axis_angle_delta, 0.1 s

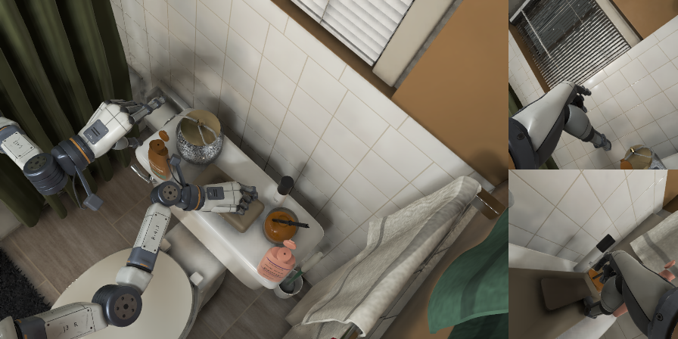R 664 -268 359, 35 -38 -86, 71 -49 51, 38, tips 12 11 115, 15 84 117, 6 44 75, -10 40 66, -21 39 59. L 557 -65 648, 81 -6 -58, -58 1 -81, 72, tips 16 12 123, 15 -105 124, 6 -44 74, -10 -40 66, -21 -39 60. Camera 281 -468 1505, 38 19 -91, 68 -72 13

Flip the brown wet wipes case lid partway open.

right position: -0.1 -0.3 -1.2; rotation: -0.01 -0.97 -0.24 2.1; gripper: 4.4; thumb: 0.4 -0.6 0.2; index: 0.0 0.0 0.0; middle: 0.0 0.0 0.0; ring: 0.0 0.0 0.0; little: 0.0 0.0 0.0
left position: 0.2 -0.1 -0.1; rotation: 0.28 0.88 -0.38 0.3; gripper: 7.2; thumb: 0.0 0.0 0.1; middle: 0.0 0.0 0.0; ring: 0.0 -0.1 -0.1; little: 0.0 0.0 0.0
